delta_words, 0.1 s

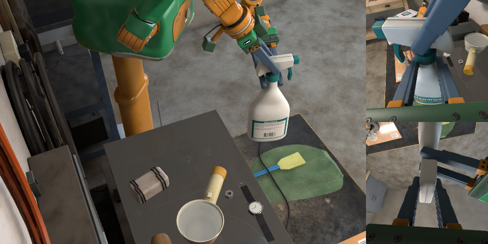R 174 725 811, 57 82 2, -5 1 100, 24. L 174 780 810, 16 39 -91, -99 1 -17, 30. Camera 1227, -4 75 66, 100 5 0

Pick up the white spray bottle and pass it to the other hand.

R left 1 up 1 away 2 tipaway 1 close 8 L left 1 up 2 tipaway 0 close 6
